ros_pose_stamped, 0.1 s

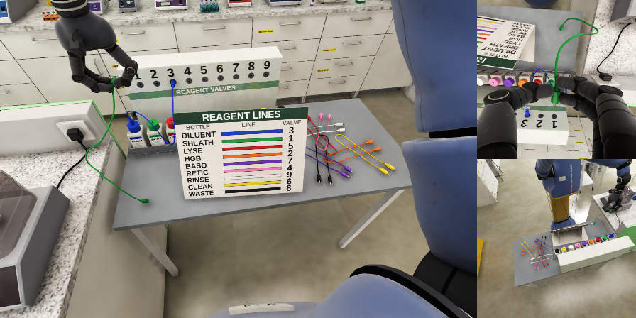R 721 163 1173, 7 0 -100, 10 99 0, 4, tips 0 -15 158, 15 8 160, -15 14 161. Base. Camera 131 -21 1508, 62 -16 -77, -25 -97 0
pose: {position: {x: 0.7211, y: 0.1631, z: 1.1732}, orientation: {x: 0.051, y: 0.998, z: 0.000, w: 0.037}}
gripper: {position: 0.0041}
thumb: {thumb_x: 0.0000, thumb_y: -0.0155, thumb_z: 0.1584}
index: {index_x: 0.0152, index_y: 0.0081, index_z: 0.1605}
middle: {middle_x: -0.0152, middle_y: 0.0141, middle_z: 0.1605}
base: {forward: 0.0000, left: 0.0000, turn_left: 0.000}

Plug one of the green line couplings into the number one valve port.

pose: {position: {x: 0.7534, y: 0.1600, z: 1.1450}, orientation: {x: 0.034, y: 0.998, z: 0.008, w: 0.046}}
gripper: {position: 0.0000}
thumb: {thumb_x: 0.0000, thumb_y: -0.0039, thumb_z: 0.1514}
index: {index_x: 0.0152, index_y: -0.0028, index_z: 0.1545}
middle: {middle_x: -0.0152, middle_y: 0.0033, middle_z: 0.1553}
